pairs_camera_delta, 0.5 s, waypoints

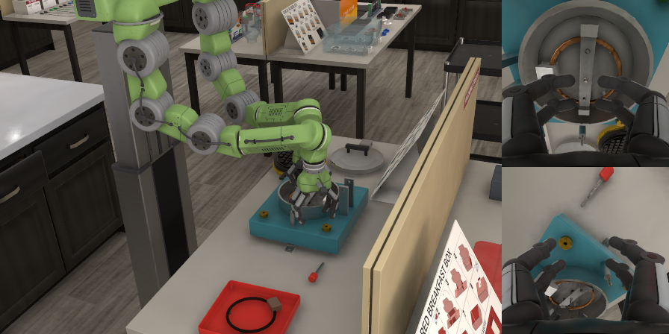R 182 137 1724, 5 88 48, -97 17 -20, 73, tips 18 -48 147, 18 41 147, -18 39 147, -18 -39 147. L 184 65 1883, 7 88 47, -91 -14 40, 27, tips 18 22 130, 18 -21 130, -18 -21 130, -18 22 131. Base. Camera 1092, -7 -88 -48

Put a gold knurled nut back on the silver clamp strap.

R: position x=+37 y=+10 z=+20 rotation rx=-0.1 ry=+0.4 rz=-0.7 grip=-40 thumb thumb_x=+0 thumb_y=+21 thumb_z=+0 index index_x=+0 index_y=-20 index_z=+0 middle middle_x=+0 middle_y=-16 middle_z=+0 ring ring_x=+0 ring_y=+16 ring_z=+0 | L: position x=+32 y=-74 z=+41 rotation rx=+0.4 ry=+0.5 rz=+0.0 grip=+1 thumb thumb_x=+0 thumb_y=+0 thumb_z=+1 index index_x=+0 index_y=-1 index_z=+0 middle middle_x=+0 middle_y=-1 middle_z=+1 ring ring_x=+0 ring_y=-1 ring_z=+0 | base forward=+0 left=+0 turn_left=+0.0
